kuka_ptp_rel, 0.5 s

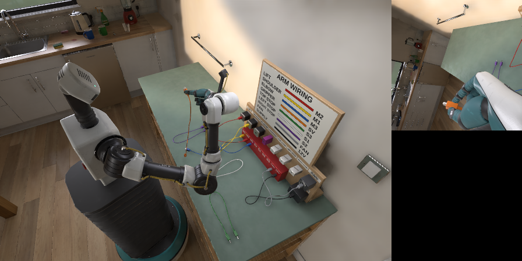R joints 58 38 114 117 -96 101, 397 -126 509, -50 86 -8, 75 39 -53, 1, tips 17 36 124, 16 59 125, 7 45 62, -10 43 55, -22 42 50. Torso joints 350. Base. Camera -14 -742 1039, 40 57 -72, 78 -62 -6

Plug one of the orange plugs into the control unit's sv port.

PTP_REL {A1 -13.26, A2 4.87, A3 1.40, A4 -2.58, A5 6.40, A6 -7.46}
GRIP(0.0)
SET_thumb({thumb_x 0.0, thumb_y -1.5, thumb_z 0.5})
